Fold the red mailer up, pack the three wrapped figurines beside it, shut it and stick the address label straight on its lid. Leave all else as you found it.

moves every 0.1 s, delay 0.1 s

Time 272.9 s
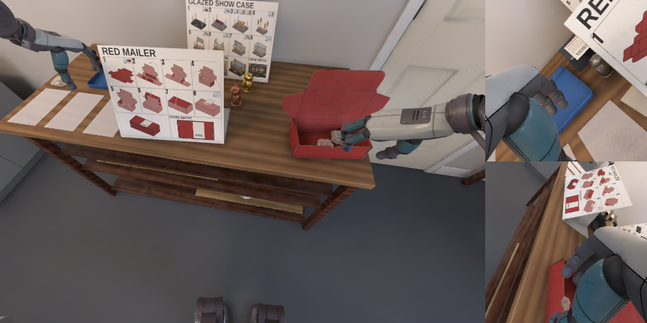C557 R580598324510597524408500540058t521519653i530597655m506597655e671562219 L363602410485599506462500407093t521499653i530386655m505386655e345568274

B504510500
B506513500
B508517500
B510520500
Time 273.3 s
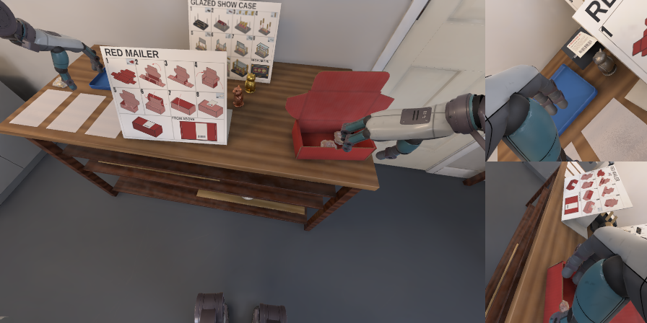C556 R580598324510597524408500540058t521519653i530597655m506597655e670563220 L363601410485599506462500407093t521499653i530386655m505386655e345568274

B511524500
B512527500
R499500500 B514529500
B515531500
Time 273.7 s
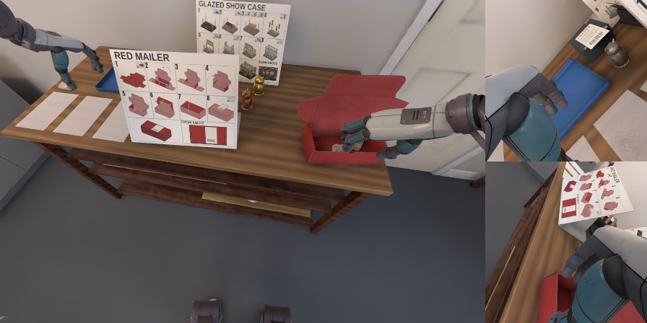C557 R580599324510597524408500540058t521519653i530597655m506597655e670563220 L363601410485599506462500407093t521499653i530386655m505386655e344568275

B516534501
B516536501
B517537500
B518537500
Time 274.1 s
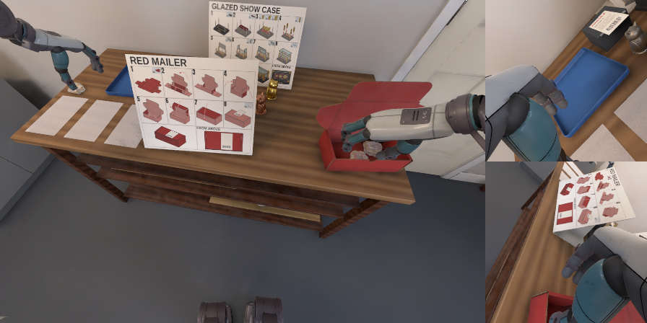C557 R580599324510597523408500540058t521519653i530597655m506597655e669563220 L363601410485599506462500407093t521499653i530386655m505386655e344568275

B518538500
B518538500
B518538500
B518538500
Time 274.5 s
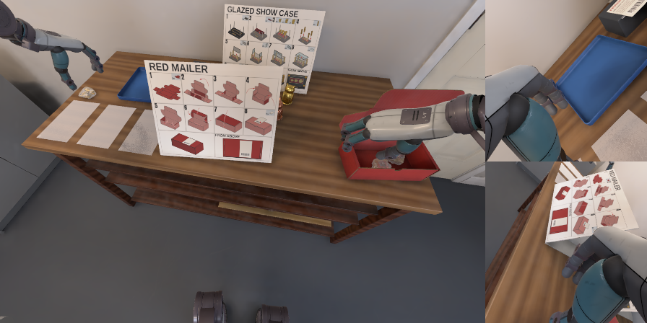C557 R580599324510597523408500540058t521519653i530597655m506597655e669562220 L363602410485599506462500407093t521499653i530386655m505386655e344568275

B517537500
B516535500
B515533500
B514531500
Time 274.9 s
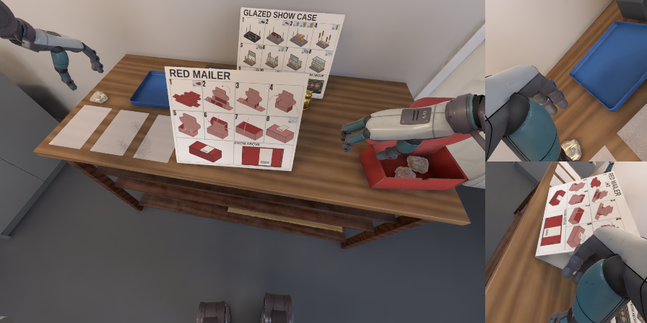C557 R580599324510597523408500540058t521519653i530597655m506597655e670562219 L363602410485599506462500407093t521499653i530386655m505386655e344568274

B513528500
B512525501
B511522501
L501499500 B509519500
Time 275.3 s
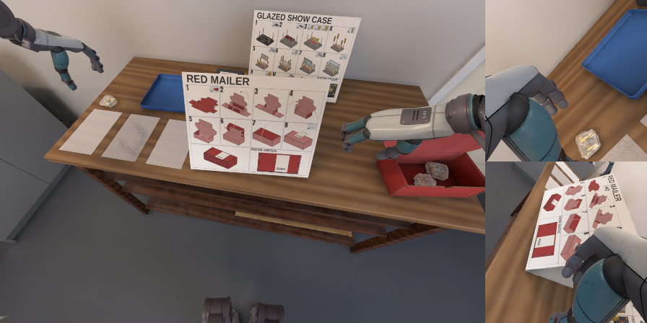C557 R580598324510597523408500540058t521519653i530597655m506597655e671562219 L363602410485599506462500407093t521499653i530386655m505386655e345568274

B507516499
B506512500
B504508500
B502504500
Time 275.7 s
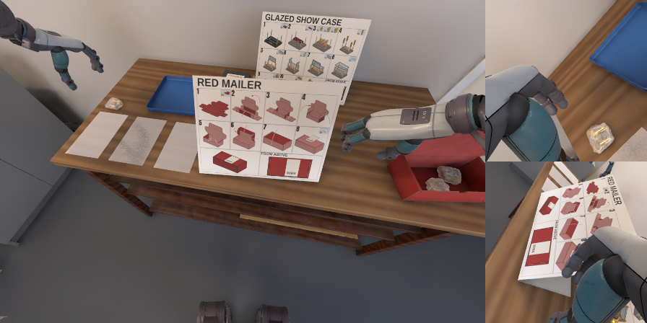C557 R580598324510597523408500540058t521519653i530597655m506597655e671562219 L363602410485599506462500407093t521499653i530386655m505386655e346568274

hold
hold
hold
hold
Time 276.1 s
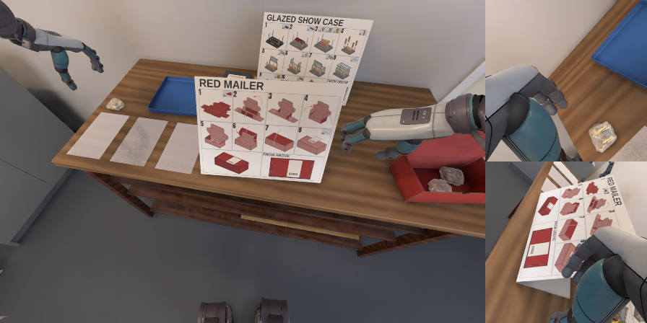C557 R580599324510597524408500540058t521519653i530597655m506597655e671563219 L363601410485599506462500407093t521499653i530386655m505386655e346568274

hold
L502508502500499500500t500498500i500501500m500502500
L505516505500498499500m500501500
L509529508499497498500t500492501i500505501m501503500
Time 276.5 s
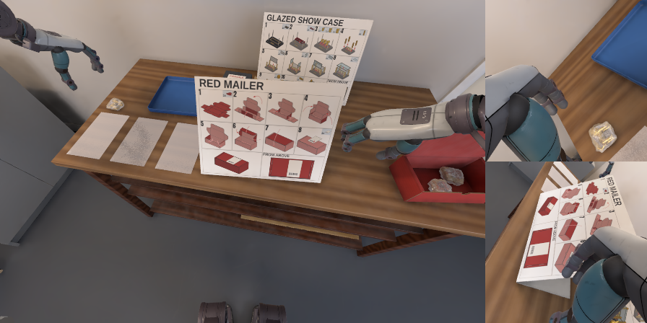C557 R580599324510597524408500540058t521519653i530597655m506597655e671563219 L363604411485599506463500407091t521498653i530386655m505386655e347569274

L510539511499496498500t500498500i500502500
L510544512500496499500t500496500i500503500m500502500
L509542511500496499500t500502500i500498500
L505536507t500501500i500499500
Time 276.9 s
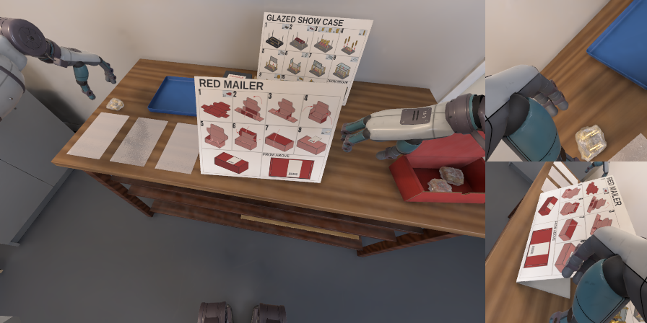C557 R580599324510597523408500540058t521519653i530597655m506597655e671562219 L368620415488599504469500405084t521494654i530390655m506389655e351577278

L502531503500499500500
L499525501
L499521501i500501500e502505499
L498516501
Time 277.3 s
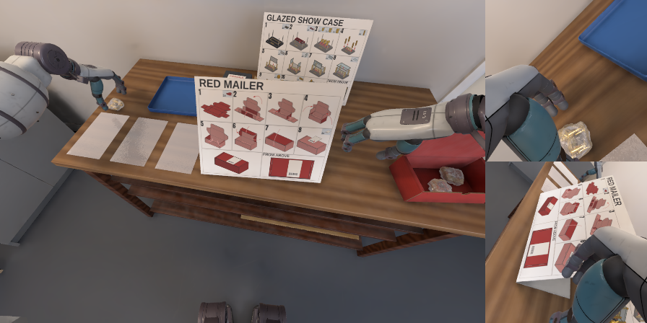C557 R580598324510597524408500540058t521519653i530597655m506597655e671563219 L368633417488599503470500405086t521495654i530388655m506389655e354581278

L498510500
L499505500
L500501500
hold
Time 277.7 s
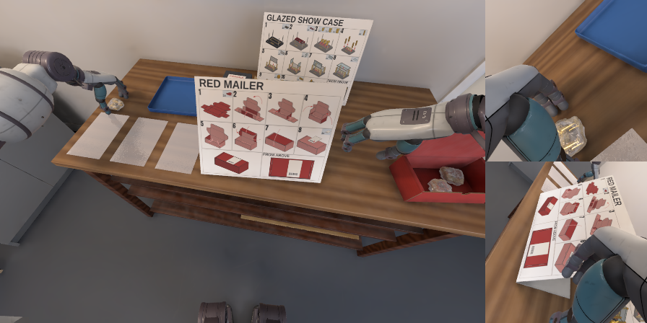C557 R580599324510597524408500540058t521519653i530597655m506597655e671563219 L368637417488599504470500405086t521495654i530389655m506389655e354582278

hold
Lm500502500
Lt500497500i500503500m500505500
hold
Lt500497500m500505500
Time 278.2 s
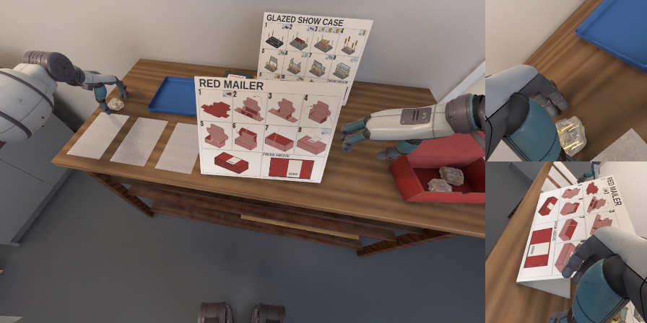C557 R580599324510597524408500540058t521519653i530597655m506597655e671563219 L368637417488599504470500405081t521493654i530390655m506393655e354582278

Lt500497500i500504500m500505500
Lt500497500m500505500
Lt500497500i500504500m500505500
Lt500497500i500504500m500505500
